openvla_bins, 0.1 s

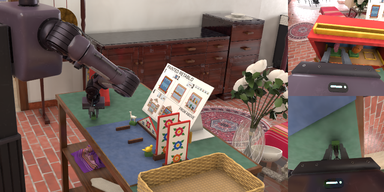R -265 101 1871, -9 69 72, -99 1 -14, 23. L -302 -162 2154, 84 46 30, 13 37 -92, 33. Base. Camera 825, 4 -93 -37

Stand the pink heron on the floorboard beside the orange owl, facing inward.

128 128 128 128 128 128 0 128 128 128 128 128 128 0 128 128 128
